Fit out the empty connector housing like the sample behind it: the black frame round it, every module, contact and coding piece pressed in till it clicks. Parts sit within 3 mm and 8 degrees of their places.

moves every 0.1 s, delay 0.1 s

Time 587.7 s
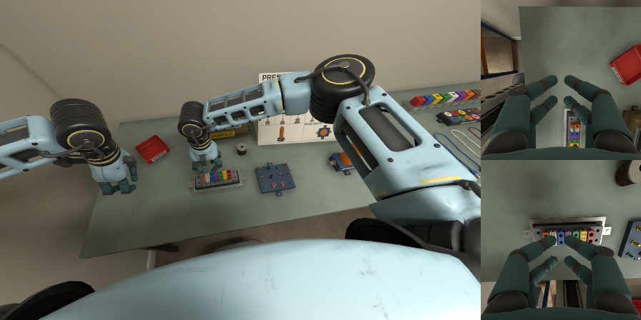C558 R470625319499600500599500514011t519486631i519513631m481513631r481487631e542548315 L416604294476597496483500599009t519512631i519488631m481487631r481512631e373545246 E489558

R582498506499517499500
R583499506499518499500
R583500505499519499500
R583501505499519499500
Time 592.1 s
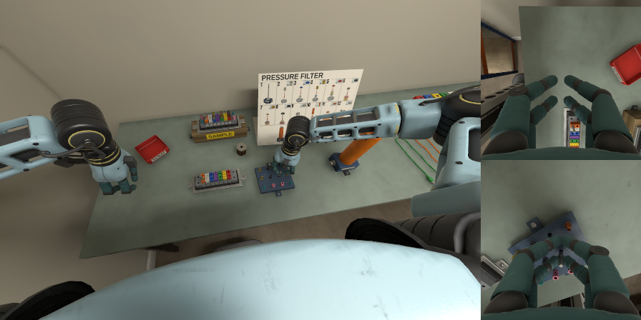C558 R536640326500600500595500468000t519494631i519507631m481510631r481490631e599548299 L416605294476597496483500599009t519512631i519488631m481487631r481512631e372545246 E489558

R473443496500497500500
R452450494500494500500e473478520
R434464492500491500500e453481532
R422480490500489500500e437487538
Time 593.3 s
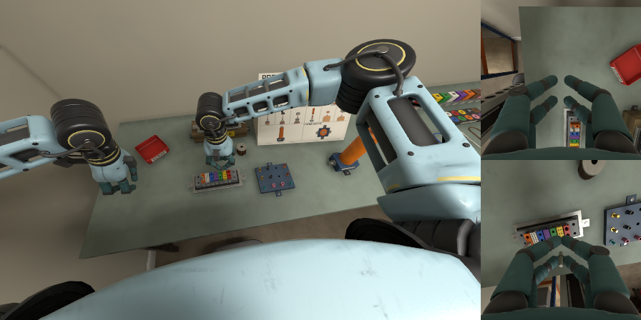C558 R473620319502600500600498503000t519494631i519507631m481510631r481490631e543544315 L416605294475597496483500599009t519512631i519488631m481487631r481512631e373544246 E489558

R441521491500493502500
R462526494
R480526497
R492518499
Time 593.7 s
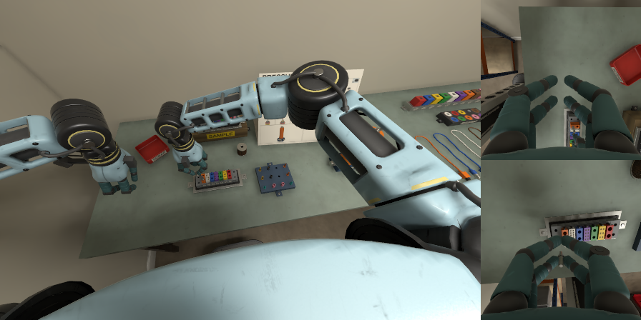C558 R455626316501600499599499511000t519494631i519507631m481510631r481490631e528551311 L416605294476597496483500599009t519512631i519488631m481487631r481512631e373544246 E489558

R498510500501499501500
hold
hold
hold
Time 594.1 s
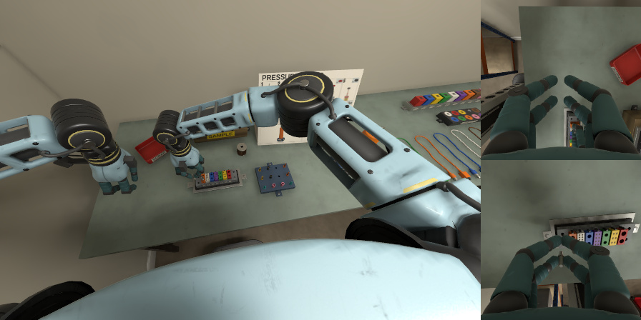C558 R453630316500600500599500511000t519494631i519507631m481510631r481490631e526553310 L416605294476597496483500599009t519512631i519488631m481487631r481512631e373544246 E489558

hold
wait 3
R503499499
hold
hold
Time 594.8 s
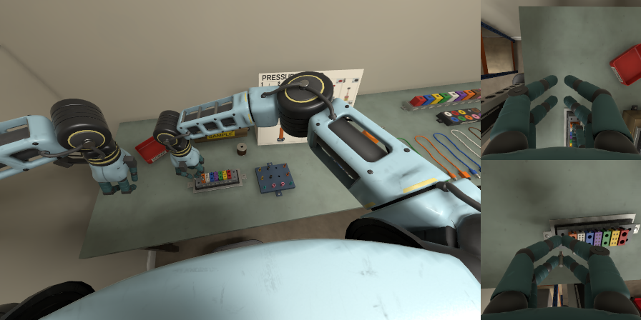C558 R453630316500600500599500511000t519494631i519507631m481510631r481490631e527552311 L416605294476597496483500599009t519512631i519488631m481487631r481512631e373544246 E489558

R502500499
hold
hold
R503494501
R506490504500500501500
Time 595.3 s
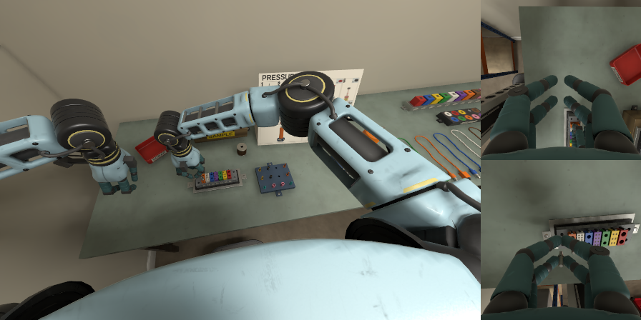C558 R453630316500600500599500511000t519494631i519507631m481510631r481490631e527552311 L416605294476597496483500599009t519512631i519488631m481487631r481512631e373544246 E489558

R512491511
R517497515500500502500
R516506515
R512513510
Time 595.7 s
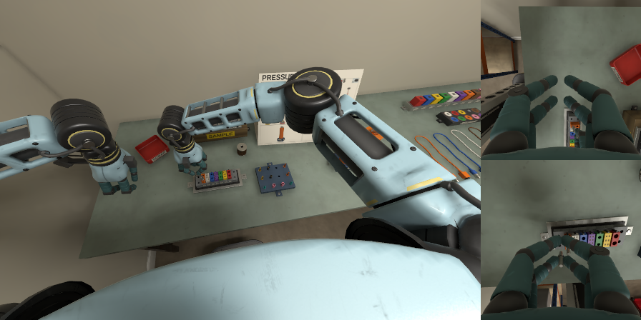C558 R457628320499600500599501512000t519494631i519507631m481510631r481490631e532551313 L416605294476597496483500599009t519512631i519488631m481487631r481512631e373544246 E489558

R507515505
R503514501
R502510500
R501507499
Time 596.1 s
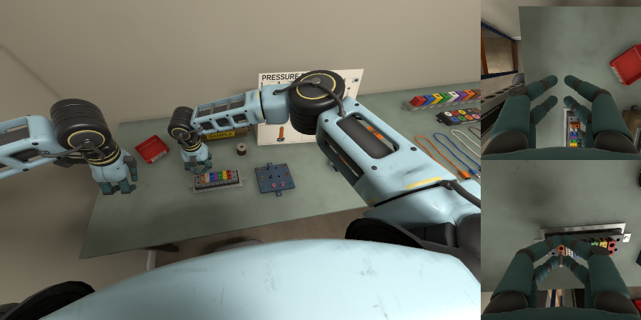C558 R459633322499600500599501511000t519494631i519507631m481510631r481490631e532554313 L416605294476597496483500599009t519512631i519488631m481487631r481512631e373544246 E489558

hold
Rt500501499
hold
hold
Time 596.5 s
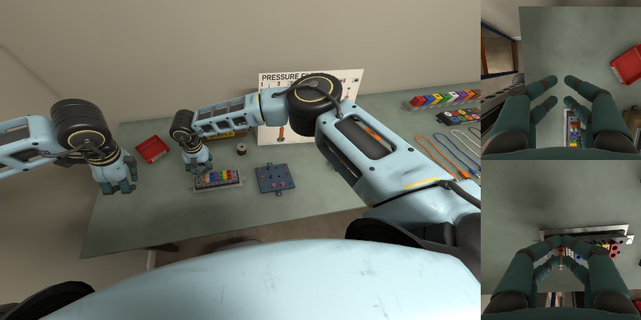C558 R459634322498600500599502512000t519494630i519507630m481510631r481490631e532554312 L416605294476597496483500599009t519512631i519488631m481487631r481512631e373544246 E489558

R501500499t500502499
R501501499
hold
R502502499
R502502500
R502503500
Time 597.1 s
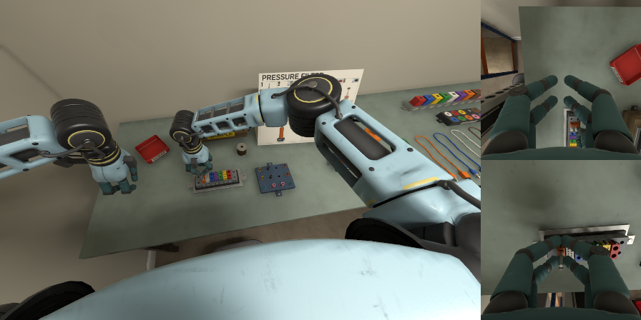C558 R459635322498600500599502512000t519494630i519507630m481510631r481490631e532555312 L416605294476597496483500599009t519512631i519488631m481487631r481512631e373544246 E489558

R501504499
R501504499
hold
hold
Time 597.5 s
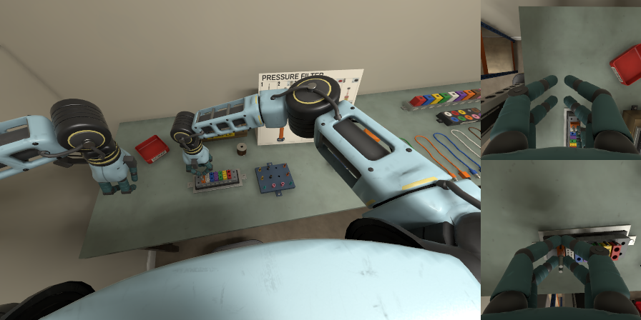C558 R459636322498600500599502511000t519494630i519507630m481510631r481490631e532555312 L416605294476597496483500599009t519512631i519488631m481487631r481512631e373544246 E489558

hold
R501503500
R501504499
R501505499
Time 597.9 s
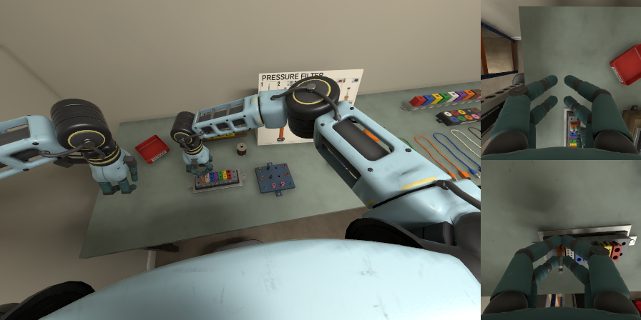C558 R458636322498600500599502511000t519494630i519507630m481510631r481490631e531556312 L416605294476597496483500599009t519512631i519488631m481487631r481512631e373544246 E489558

R502505499t500503499
R502505500
hold
R501501500
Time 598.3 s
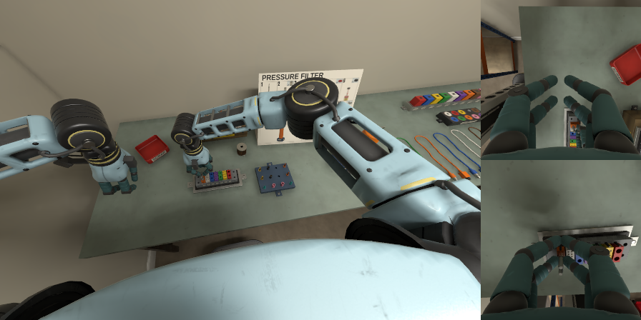C558 R459637322498600500599502511000t519494630i519507630m481510631r481490631e531556312 L416605294476597496483500599009t519512631i519488631m481487631r481512631e373544246 E489558

R501499499
R501498499
R501497499
hold
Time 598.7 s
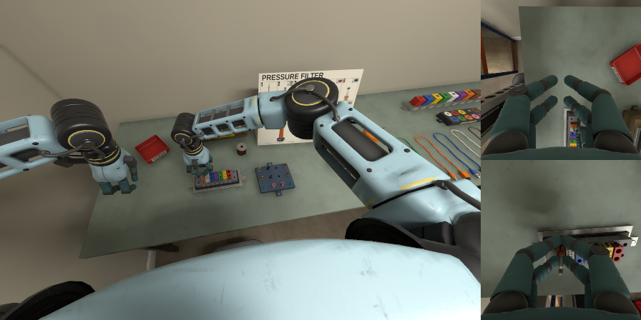C558 R459637322499600500599501511000t519494630i519507630m481510631r481490631e531556312 L416605294476597496483500599009t519512631i519488631m481487631r481512631e373544246 E489558

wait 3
Rt500502500
Rt500501500i500498499m500495498r500505498
Rt500496500i500502500m500499499r500501499
Rt500492500i500507500m500504499r500496499
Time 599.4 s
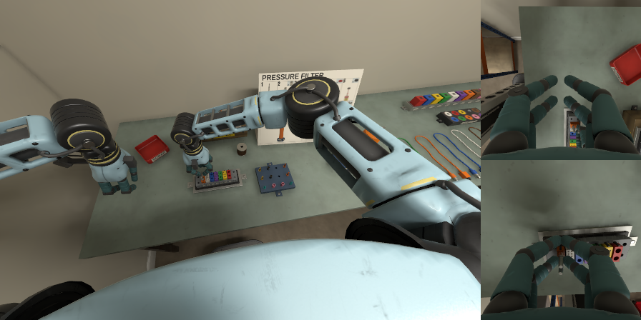C558 R459637322498600500599502512000t519494631i519508630m481510631r481490631e531556312 L416605294476597496483500599009t519512631i519488631m481487631r481512631e373544246 E489558

Rt500491501i500508501m500505500r500495500
Rm500505500r500495500
Rt500497500m500503500r500497500
hold
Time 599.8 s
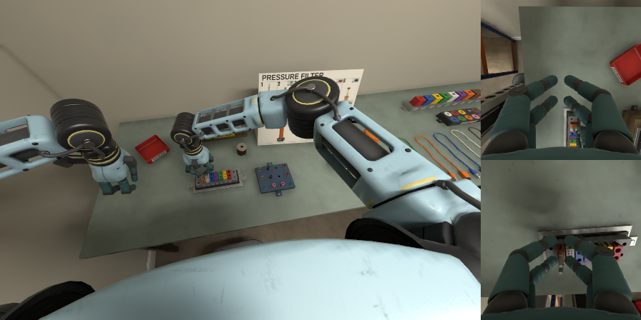C558 R459636322498600500599502512014t519485632i519515631m481515631r481485631e531556312 L416605294476597496483500599009t519512631i519488631m481487631r481512631e373544246 E489558

hold
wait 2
R502485499t500501500i500499500m500499500r500501500
R503471500e504481503
R513457502500502500500e516471505
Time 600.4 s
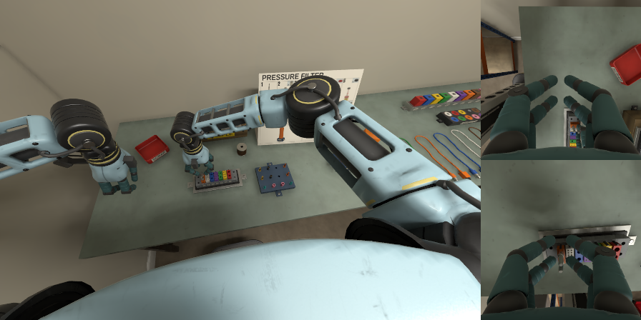C558 R459633322498600500599502511014t519485631i519515631m481515631r481485631e532553313 L416605294476597496483500599009t519512631i519488631m481487631r481512631e373544246 E489558

R526453503500505500500e530469507
R546463507500511500500
R564478510499517500500
R576491511499523499500
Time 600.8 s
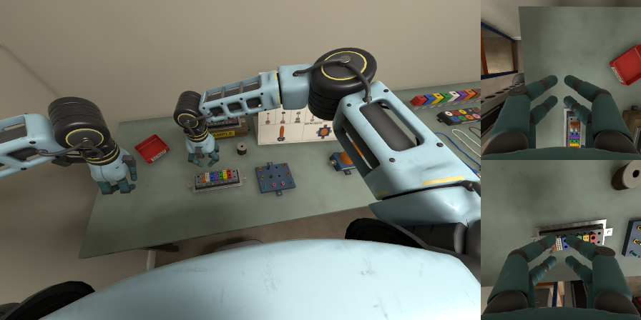C558 R470620324498600501600502502013t519485631i519515631m481515631r481485631e545543315 L416604294476597496483500599009t519512631i519488631m481487631r481512631e373544246 E489558

R581498512499526499500
R581502511499527498500
R581507510499527498500
R578516510499525498500
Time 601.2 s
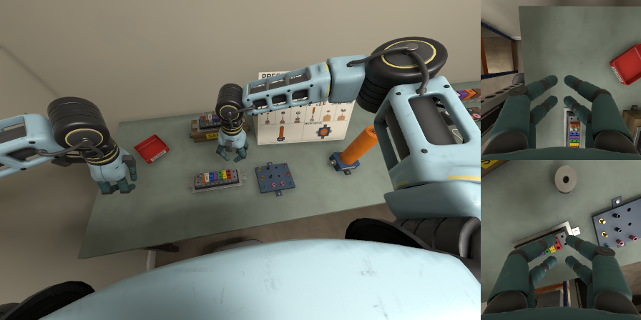C558 R492620328498600501597502477013t519486631i519515631m481515631r481485631e562541315 L416604294476597496483500599009t519512631i519488631m481487631r481512631e373544245 E489558

R573527509499522499500e553507484
R559537507499516499500e538511487
R543542505500511499500e522514492
R526539503e509517497
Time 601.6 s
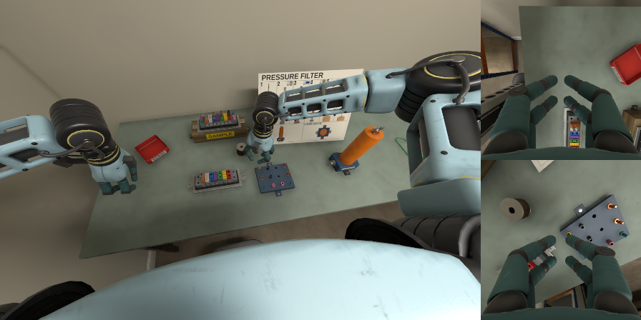C558 R513629332499600500590501455013t519486631i519515631m481515631r481485631e580544310 L416605294476597496483500599009t519512631i519488631m481487631r481512631e372545246 E489558

R513531501
R505519499
hold
hold
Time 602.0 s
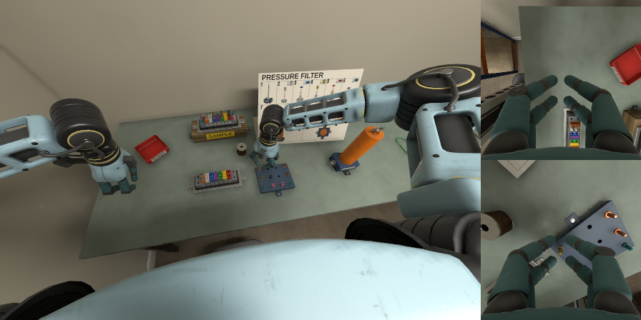C558 R518639332500600500588500452013t519486631i519515631m481515631r481485631e583549309 L416604294476597496483500599009t519512631i519488631m481487631r481512631e373544245 E489558

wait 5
R500500499
hold
hold
R500505499
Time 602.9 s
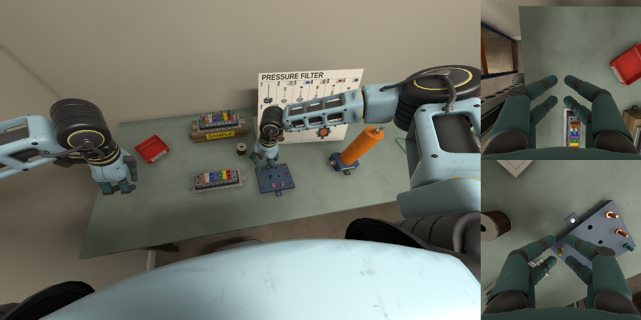C558 R518639332500600500588500452013t519486631i519515631m481515631r481485631e583549310 L416604294476597496483500599009t519512631i519488631m481487631r481512631e373544246 E489558

R500511499
R500515499
R500515500
R500513499
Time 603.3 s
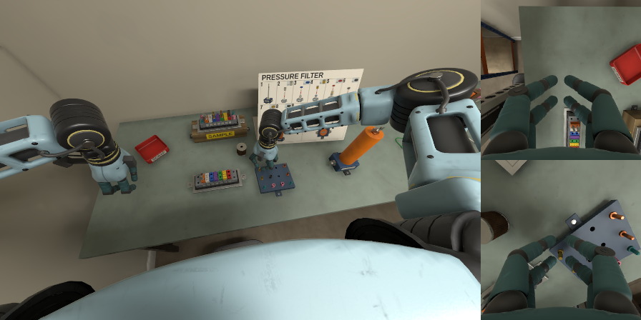C558 R518643332500600500588500452013t519486631i519515631m481515631r481485631e582551310 L416604294476597496483500599009t519512631i519488631m481487631r481512631e373544246 E489558

R501510499
R501506499
R501504499t500505500i500494500m500496500r500504500
hold
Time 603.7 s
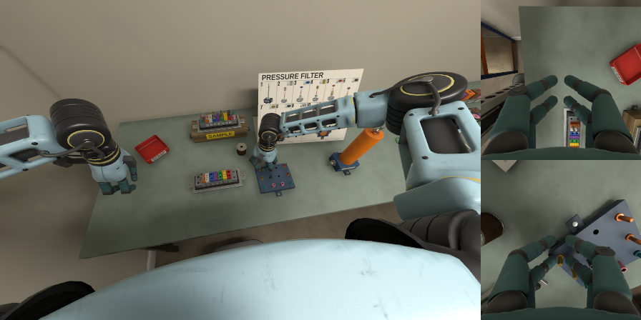C558 R518646332500600500588500452013t519486631i519514631m481515631r481485631e581552310 L416604294476597496483500599009t519512631i519488631m481487631r481512631e373544246 E489558

Rt500505500i500494500m500496500r500504500
Rt500505500i500494500m500496500r500504500
Rt500505500i500495500m500495500r500499500
Rt500501500i500498500m500499500r500501500
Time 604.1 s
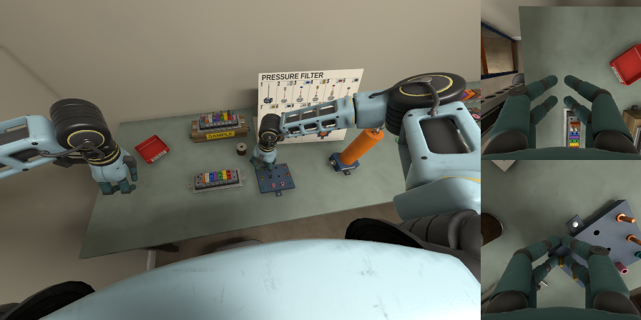C558 R518646332500600500588500452000t519492631i519507631m481511631r481489631e581552311 L416604294476597496483500599009t519512631i519488631m481487631r481512631e373544246 E489558

Rt500502498i500495497m500495497r500506497
Rm500496498r500506498
R500499499t500505497i500490495m500491496r500511496
R500496499t500502499i500497498m500496498r500505498
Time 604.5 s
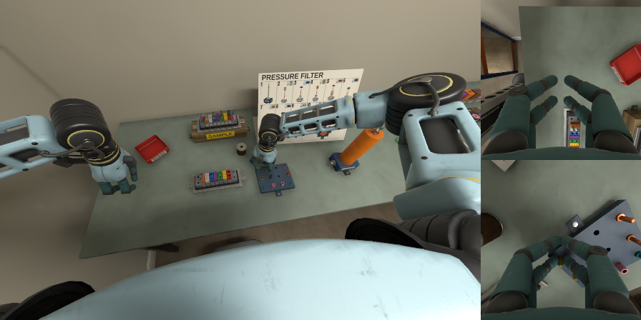C558 R518646332500600500588500452000t519493630i519506631m481510631r481489631e581552310 L416604294476597496483500599009t519512631i519488631m481487631r481512631e373544246 E489558

R500492499
R500488499
R500483499
R498475498
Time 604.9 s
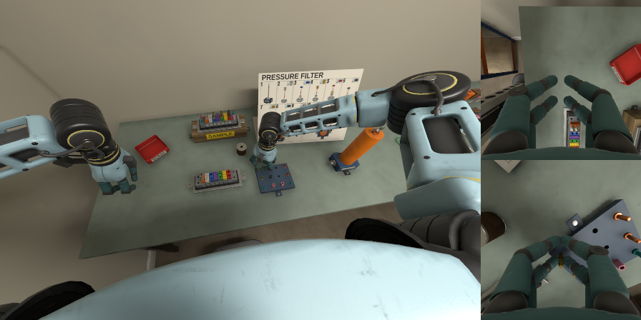C558 R518644332500600500588500452000t519493630i519506630m481510631r481489631e581551310 L416604294476597496483500599009t519512631i519488631m481487631r481512631e373544246 E489558

R493467496500501500500
R476465489500502500500
R457468483500504500500e472487511
R442478476500506499500e455492516
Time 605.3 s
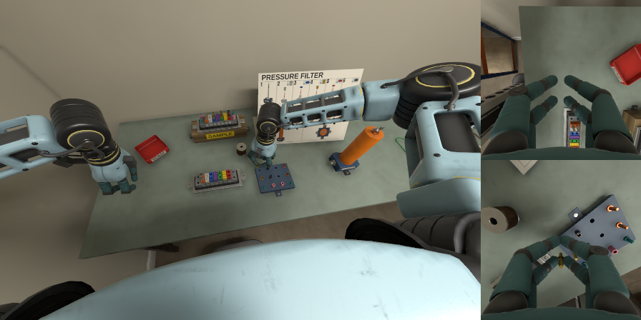C558 R512633330500600501587501451000t519493630i519506630m481510631r481489631e579547311 L416604294475597496483500599009t519512631i519488631m481487631r481512631e372544246 E489558

R433487473500508500500e445496516
R429495471500509500500e438502514
R429498470500509500500e435506510
R436499472500508501500e439505505
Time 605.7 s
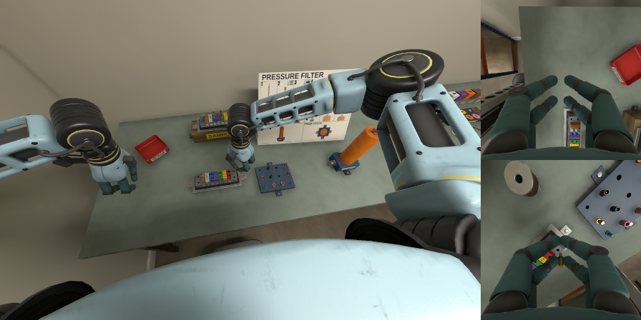C558 R493630322501600501583500444000t519493630i519506630m481510631r481489631e566546315 L416604294476597496483500599009t519512631i519488631m481487631r481512631e373544246 E489558

R444500475500506501500e447506501
R457500480500504501500
R469499486500503501500
R482500491
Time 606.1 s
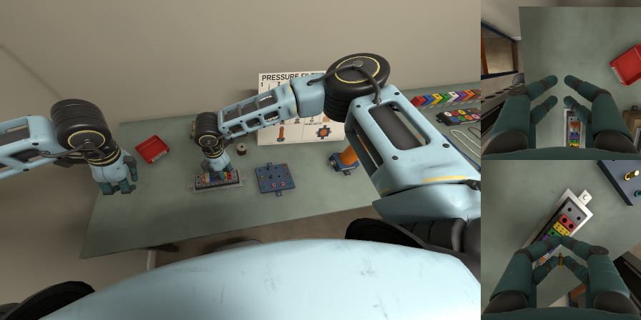C558 R474630315501600500579500438000t519493630i519506630m481510631r481489631e546548316 L416605294476597496483500599009t519512631i519488631m481487631r481512631e373545246 E489558

hold
hold
hold
hold
hold
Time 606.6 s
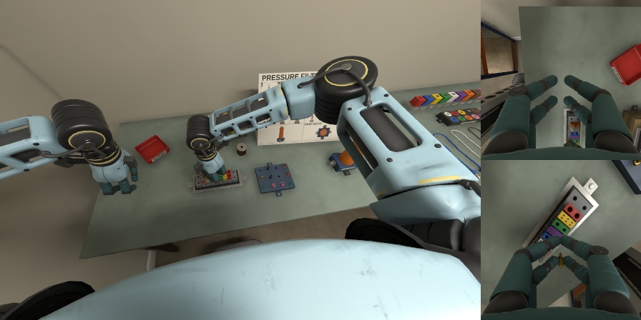C558 R472630313500600500578500438000t519493630i519506630m481510631r481489631e544549315 L416605294476597496483500599009t519512631i519488631m481487631r481512631e373545246 E489558

hold
R502499500
hold
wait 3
R501500504
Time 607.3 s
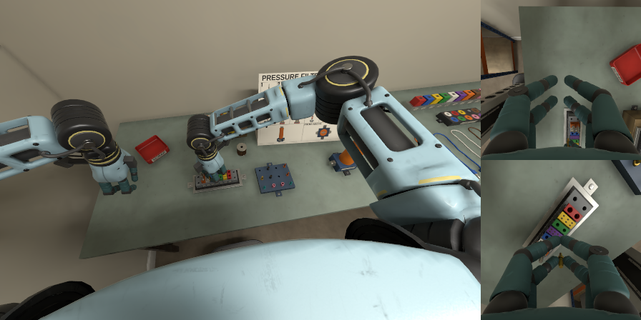C558 R472630314500600500578500438000t519493630i519506630m481510631r481489631e544548316 L416605294476597496483500599009t519512631i519488631m481487631r481512631e373545246 E489558

R501500509
R500503513
R500507514
R500509510
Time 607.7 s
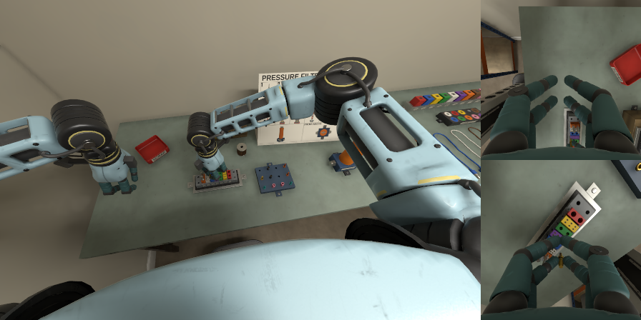C558 R472631317500600500578500438000t519493630i519506630m481510631r481489631e544550315 L416605294476597496483500599009t519512631i519488631m481487631r481512631e373545246 E489558

R501509506
R501508502
R501506500
R501504499
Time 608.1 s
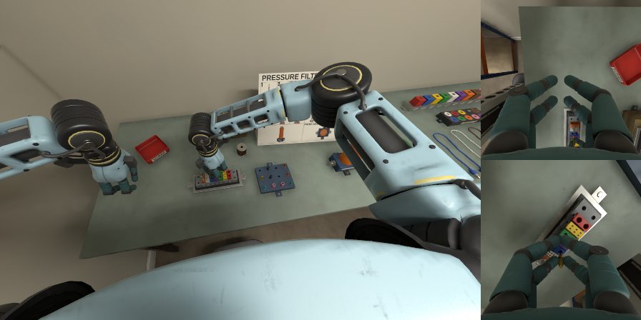C558 R471634319500600500578500438000t519493630i519506630m481510631r481489631e543551315 L416605294476597496483500599009t519512631i519488631m481487631r481512631e373545246 E489558

hold
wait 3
R502500499
R502501499
R501502499
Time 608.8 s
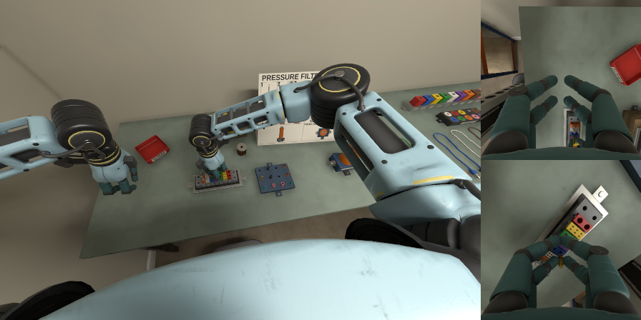C558 R471635319500600500578500438000t519493630i519506630m481510631r481489631e543552315 L416605294476597496483500599009t519512631i519488631m481487631r481512631e373545246 E489558

R501502499
R501503499
R501503499
R501504499
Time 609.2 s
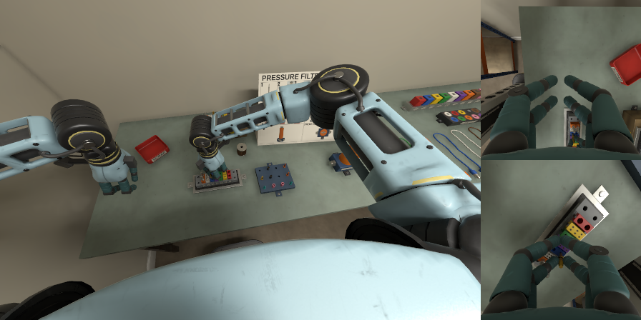C558 R471636319500600500578500438000t519493630i519506630m481510631r481489631e543552315 L416605294476597496483500599009t519512631i519488631m481487631r481512631e373545246 E489558

hold
Rm500496499
Rr500504499
hold
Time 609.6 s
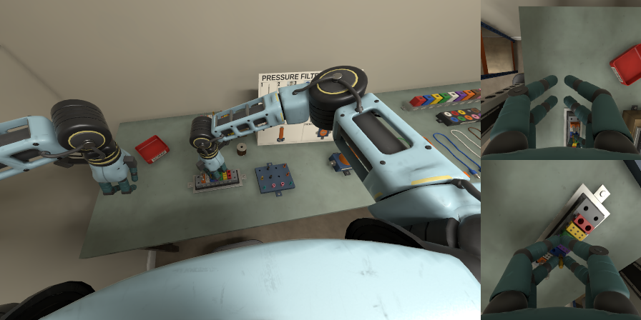C558 R471637319500600500578500438000t519493630i519506630m481510630r481490630e543553315 L416605294476597496483500599009t519512631i519488631m481487631r481512631e373545246 E489558

hold
R502502499
R502503499
R502504499
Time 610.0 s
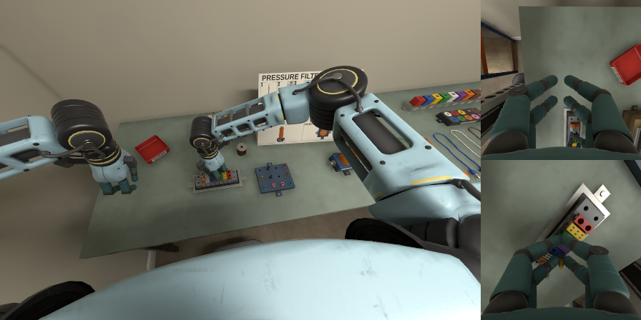C558 R471637319500600500578500438000t519493630i519506630m481510631r481490630e543553315 L416605294476597496483500599009t519512631i519488631m481487631r481512631e373545246 E489558

R501505499
hold
hold
R501502499
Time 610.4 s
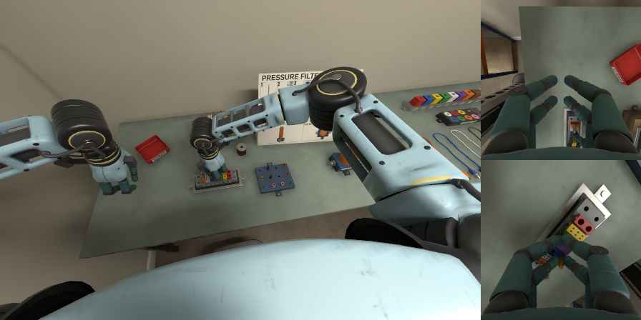C558 R471637319500600500578500438000t519493630i519506630m481510631r481490630e543553315 L416605294476597496483500599009t519512631i519488631m481487631r481512631e373545246 E489558

R501500499
R501499499
R501497499
hold
hold
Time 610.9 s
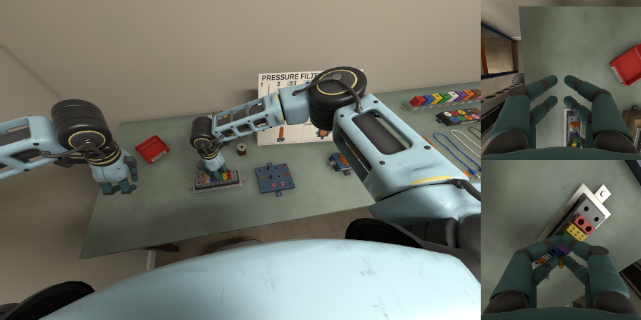C558 R471637319500600500578500438000t519493630i519506630m481510631r481490631e543553315 L416605294476597496483500599009t519512631i519488631m481487631r481512631e373545246 E489558

hold
hold
R501502499
R501504499
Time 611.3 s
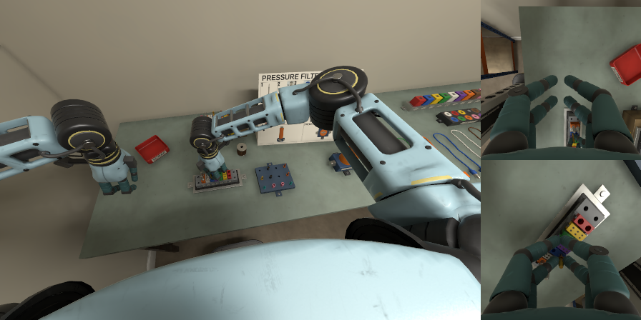C558 R471637319500600500578500438000t519493630i519506630m481510631r481490631e543553315 L416605294476597496483500599009t519512631i519488631m481487631r481512631e373545246 E489558

R502505499
hold
hold
R501502499
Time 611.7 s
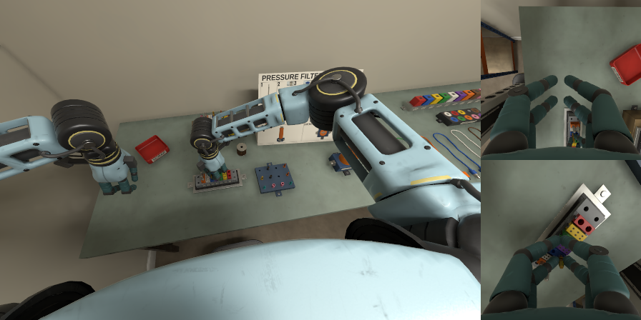C558 R471637319500600500578500438000t519493630i519506630m481510631r481490631e543553315 L416605294476597496483500599009t519512631i519488631m481487631r481512631e373545246 E489558

hold
hold
R501503499
hold
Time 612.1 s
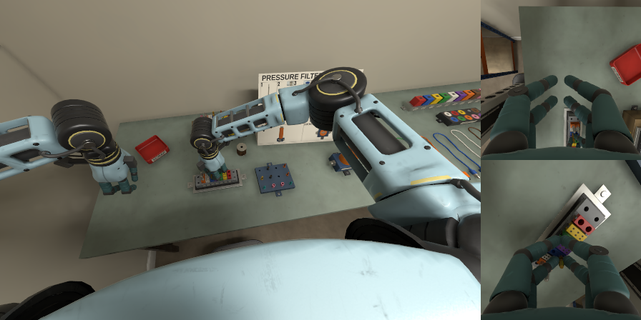C558 R471637319500600500578500438000t519493630i519506630m481510631r481490630e543553315 L416605294476597496483500599009t519512631i519488631m481487631r481512631e373545246 E489558

hold
hold
R501503499
R501504499
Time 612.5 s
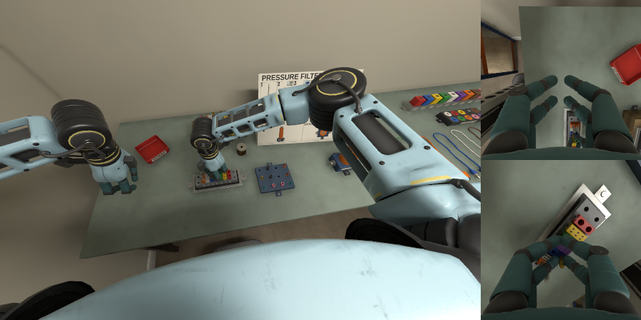C558 R471638319500600500578500438000t519493630i519506630m481511631r481490630e543553315 L416605294476597496483500599009t519512631i519488631m481487631r481512631e373545246 E489558

hold
hold
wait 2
R500504499
hold
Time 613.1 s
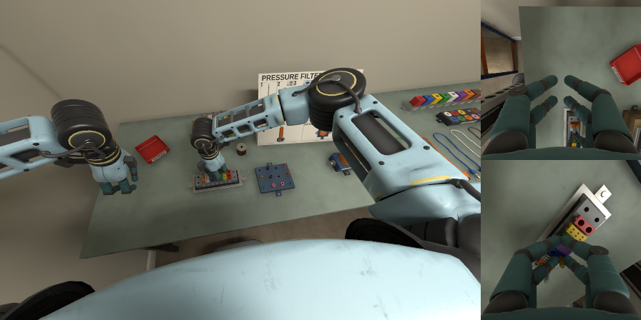C558 R471638319500600500578500438000t519493630i519506630m481511631r481489631e543553315 L416605294476597496483500599009t519512631i519488631m481487631r481512631e373545246 E489558

hold
R501502499
Rm500494498
hold
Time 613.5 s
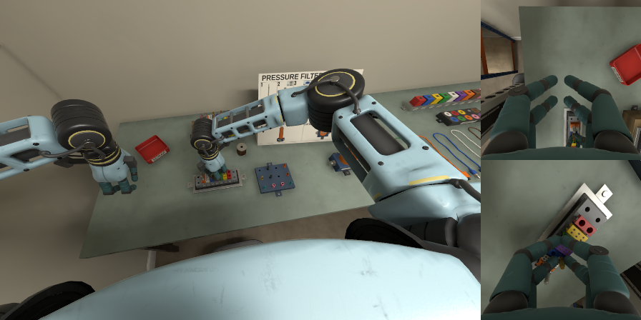C558 R472639319500600500578500437000t519493630i519506630m481512631r481489631e543554315 L416605294476597496483500599009t519512631i519488631m481487631r481512631e373545246 E489558

hold
hold
R501502499
hold
hold
R501502499
hold
R501502499
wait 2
R501500499
R501497499
R501494499
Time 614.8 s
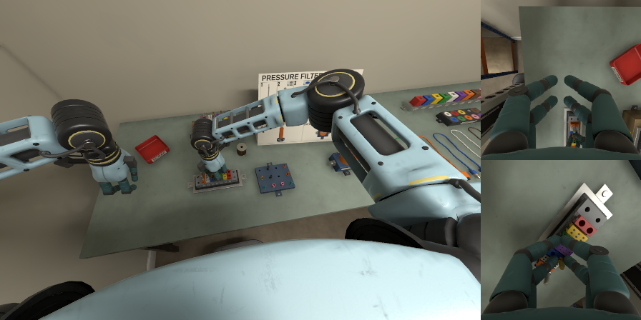C558 R472639319500600500578500437000t519493630i519506630m481512631r481489631e542554315 L416605294476597496483500599009t519512631i519488631m481487631r481512631e373545246 E489558

R501492498
hold
R501496499
hold
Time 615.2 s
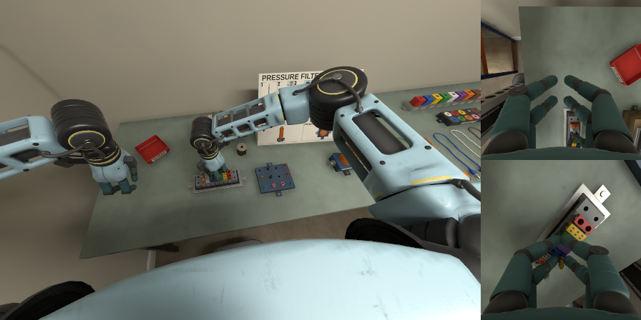C558 R472637319500600500578500438000t519493630i519506630m481512631r481488631e543553315 L416605294476597496483500599009t519512631i519488631m481487631r481512631e373545246 E489558

hold
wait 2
R501498499
hold
R501497499
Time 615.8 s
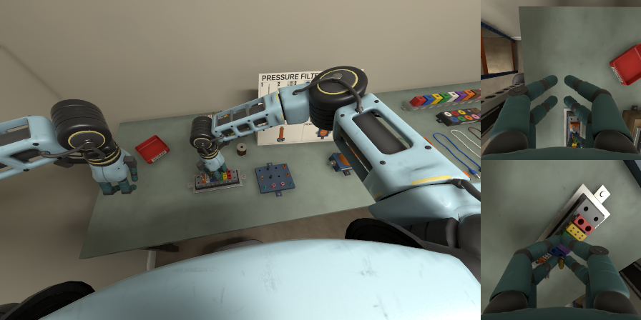C558 R471636319500600500578500438000t519493630i519506630m481512631r481488631e543553315 L416605294476597496483500599009t519512631i519488631m481487631r481512631e373545246 E489558

hold
R501500500
R501503500
R501505499
